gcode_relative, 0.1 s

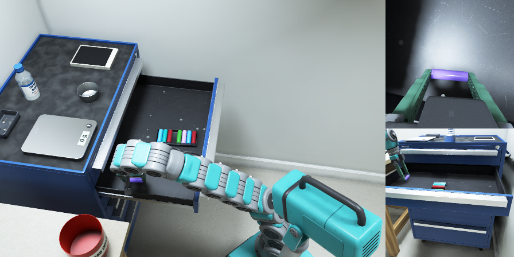R 509 375 787, 23 -14 -96, -59 -80 -2, 64. Camera -169 590 1926, 51 -37 -78, -59 -81 0

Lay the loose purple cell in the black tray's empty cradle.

G91 G1 X-3.7 Y-0.8 Z10.4 A2.0 B-2.0 C-0.5 S54.7
